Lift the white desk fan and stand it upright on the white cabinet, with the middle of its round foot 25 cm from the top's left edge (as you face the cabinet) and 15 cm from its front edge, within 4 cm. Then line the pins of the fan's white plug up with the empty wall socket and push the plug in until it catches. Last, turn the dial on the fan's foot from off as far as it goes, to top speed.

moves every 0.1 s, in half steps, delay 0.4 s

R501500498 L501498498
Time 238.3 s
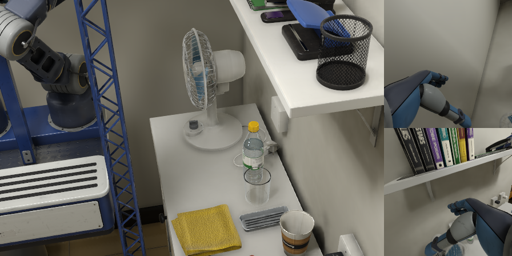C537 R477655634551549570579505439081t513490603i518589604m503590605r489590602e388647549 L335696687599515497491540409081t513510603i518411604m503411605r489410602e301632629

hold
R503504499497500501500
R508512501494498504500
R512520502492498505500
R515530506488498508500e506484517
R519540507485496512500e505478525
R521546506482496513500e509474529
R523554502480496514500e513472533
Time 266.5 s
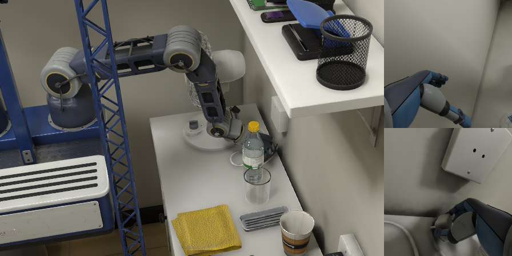C537 R548801621533588535589484457018t513518604i513560605m505536559r492533554e485690597 L335696687599515497491540409081t513510603i518411604m503411605r489410602e301632629

hold
Ri502469488m500501498r500500498
hold
R500498500501500498500
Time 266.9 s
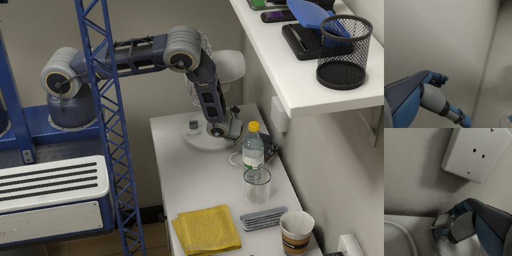C537 R548801621533588535589484457017t512518605i514559605m505536556r492533551e485690597 L335696687599515497491540409081t513510603i518411604m503411605r489410602e301632629

R499494504504496495500t506533487i504469487m500501499r500501499e500500500
R498492510507494494500
R500490513507494492500e500500500
R498490512509494493500e499498502
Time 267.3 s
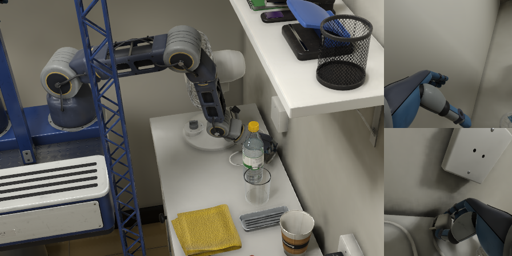C537 R548801621533588535589484457018t510518604i514559605m505537554r492533549e485690597 L335696687599515497491540409081t513510603i518411604m503411605r489410602e301632629

R498490512509492493500t505534487i506468487r500501499
R498490512509494493500e501504498
R497492509509496493500e502506501
R493496508513496494500e502506501
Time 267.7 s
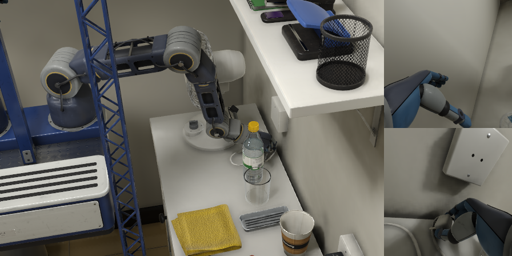C537 R548800623535585539590482460018t511518605i512559605m505538553r492534548e485690597 L335696687599515497491540409081t513510603i518411604m503411605r489410602e301632629

R490498505517496494500e503512499
R487500506520498492500e503516497
R487500506522500491500e504520500
R485500505522500491500e505520504
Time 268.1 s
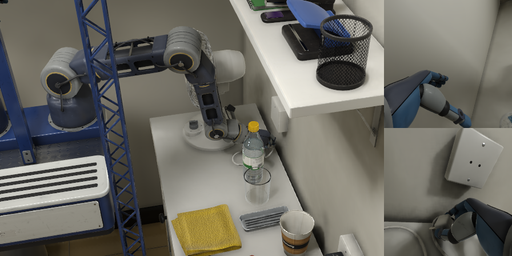C537 R547798626538580547590479463018t511518605i512559605m505538553r492535547e485691597 L335696687599515497491540409081t513510603i518411604m503411605r489410602e301632629

R485502505522498493500e505520508
R486502503522498493500e505522508
R486502503522500493500e505524508
R485502505524500492500e505526508
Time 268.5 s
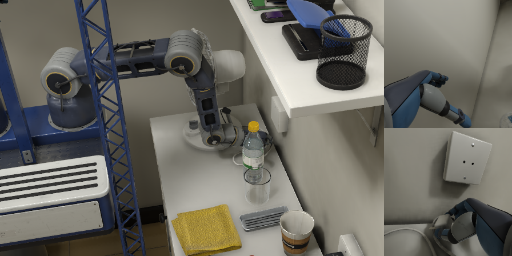C537 R545798628541571558590480461018t511518605i512559605m505538553r492535547e486694597 L335696687599515497491540409081t513510603i518411604m503411605r489410602e301632629

R485502505524500492500e504532495
R487502506522500493500e502532488
R488502504522500493500e503528499
R480502503522498493500e504528508
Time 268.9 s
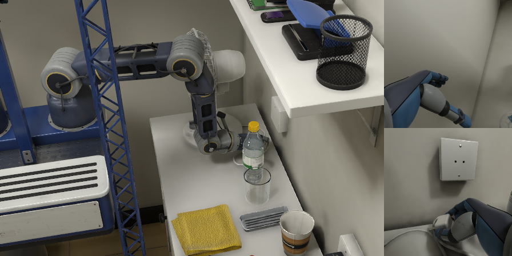C537 R541798630544556570589482458018t511518605i512559605m505538553r492535547e487700599 L335696687599515497491540409081t513510603i518411604m503411605r489410602e301632629

R465500498517500494500
R447496487e500506496
R429494472494502504500e501484515
R418490461481504510500e500460517
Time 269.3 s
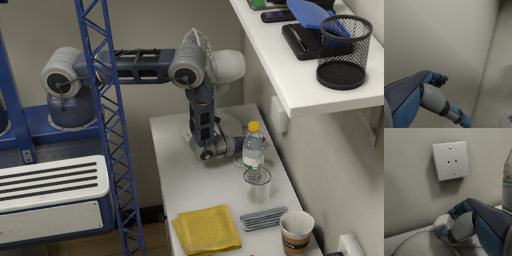C537 R539798631546542578588485456018t511518605i512559605m505538553r492535547e488706598 L335696687599515497491540409081t513510603i518411604m503411605r489410602e301632629

R410486454474504514500e497454509
R407486451469504514500
R407484451467506515500
R412484448468508516500
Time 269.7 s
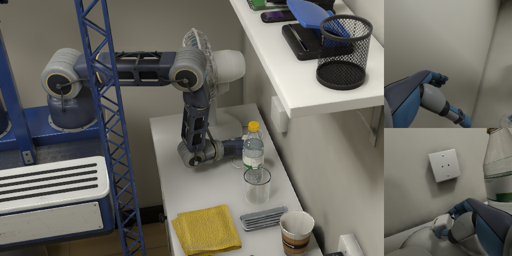C537 R526797628547541578588486455018t511518605i512559605m505538553r492535547e488703600 L335696687599515497491540409081t513510603i518411604m503411605r489410602e301632629

R420488445471512515500
R432492443474520514500
R448494440479526511500
R465498440481530510500
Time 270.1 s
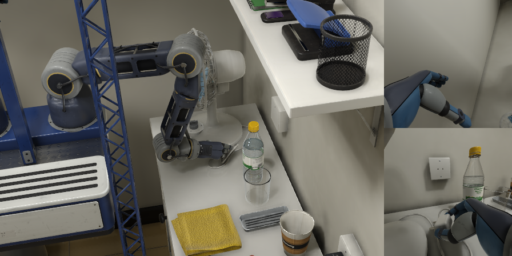C537 R509795618545560566588485454018t511518605i512559605m505538553r492535547e487696601 L335696687599515497491540409081t513510603i518411604m503411605r489410602e301632629

R477500440486532508500
R485500441489534507500
R489502443489536507500e499496504
R489502443490536505500e504498523
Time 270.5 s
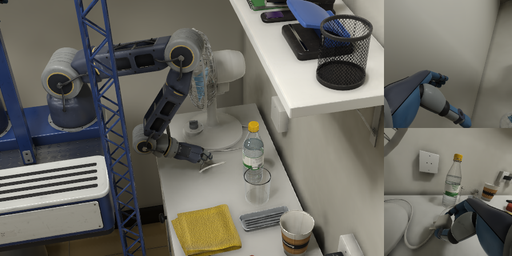C537 R494794605546576547582484446018t511518605i512559605m505538553r492535547e486693600 L335696687599515497491540409081t513510603i518411604m503411605r489410602e301632629

R489500443488536504500
R489500443487536506500
R489502443489536507500
R491502443490534505500
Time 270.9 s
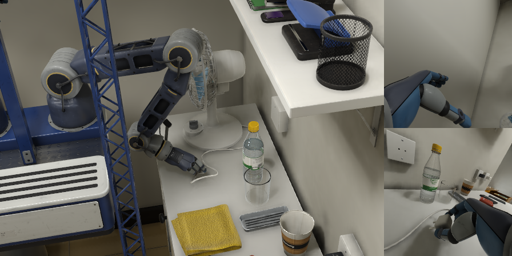C537 R491794592551582527567482428018t512518605i512559605m505538553r492535547e485691598 L335696687599515497491540409081t513510603i518411604m503411605r489410602e301632629

R492500448490530505500
R493500457490526503500
R493500467492520504500
R495502479497514503500e501498513
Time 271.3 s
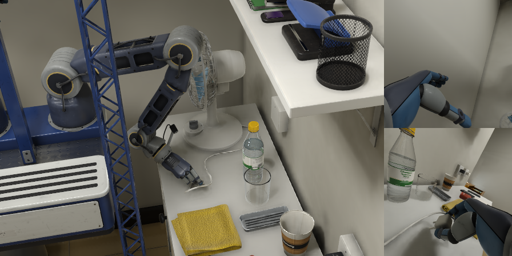C537 R488795578552586503544477413018t512518605i512559605m505538553r492535547e485690599 L335696687599515497491540409081t513510603i518411604m503411605r489410602e301632629

R498500489e501500513
Re500500504
hold
hold
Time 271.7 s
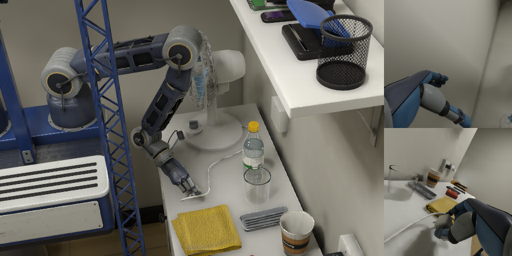C537 R487795570549586490530472409018t512518605i512559605m505538553r492535547e485689598 L335696687599515497491540409081t513510603i518411604m503411605r489410602e301632629

hold
hold
hold
R512508502501500496500
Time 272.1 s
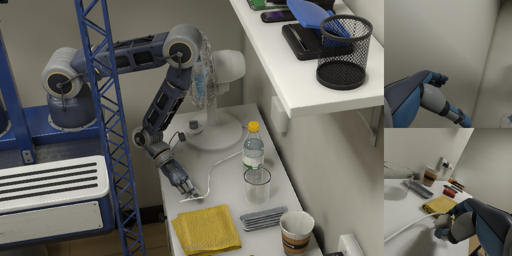C537 R486795568549587488528472408018t512518605i512559605m505538553r492535547e485689600 L335696687599515497491540409081t513510603i518411604m503411605r489410602e301632629

R521516506503498491500
R524518509506496489500
R524518509506496489500
R521516506505498493500
R516512504502498494500
R511510504
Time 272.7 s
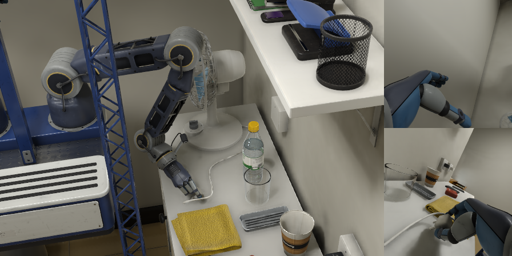C537 R489797569552585490528472408018t512518605i512559605m505538553r492535547e486691600 L335696687599515497491540409081t513510603i518411604m503411605r489410602e301632629

R509510503t504533488r500501499
Rt503525493i504477493m500499502r500500501
Rt501507499i501495499m500498506r500499504
Rt501494500i500508500m500500507r500497506
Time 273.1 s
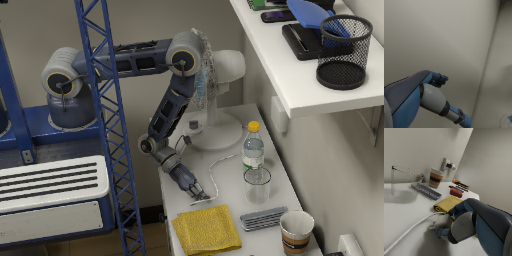C537 R494801571557582494528473408018t512518605i512559605m505538553r492535547e487695600 L335696687599515497491540409081t513510603i518411604m503411605r489410602e301632629

Rt501492500i500509500m500501506r500498506
Rt501491500i500509500m500500505r500500505
Rt500495500
Rt500499500i500502500
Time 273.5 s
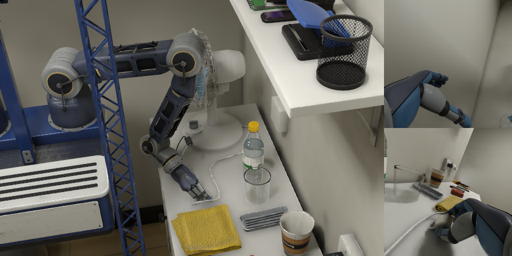C537 R495802572557582494528473408020t512517605i513561606m505536558r492534550e487696600 L335696687599515497491540409081t513510603i518411604m503411605r489410602e301632629

Rr500500501
hold
hold
R496478500
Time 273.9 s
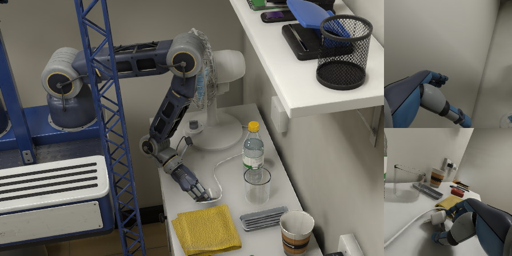C537 R495802572557582494528474408031t513509605i513569606m505536562r492534555e487697600 L335696687599515497491540409081t513510603i518411604m503411605r489410602e301632629

R489456500t500499500i500501500
R488448504503498499500e488446493
R488450508505494498500
R493462519510486495500t500499500
